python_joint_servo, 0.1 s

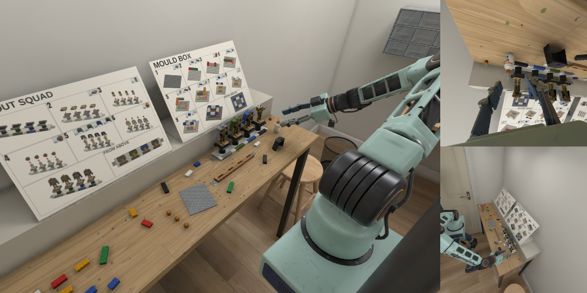R joints 95 61 43 92 32 42 44, 469 -410 100, 79 30 -54, -51 81 -28, 62. Torso joints 385. Base. Camera -35 394 635, 60 -51 -61, -64 -77 1
arm.servo_j([1.661, 1.058, 0.751, 1.602, 0.560, 0.728, 0.766])
arm.gripper.move(0.062)
torso.move(0.385)
base.move(0.000, 0.000, 0.000)

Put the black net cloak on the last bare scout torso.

arm.servo_j([1.638, 0.982, 0.752, 1.644, 0.451, 0.688, 0.620])
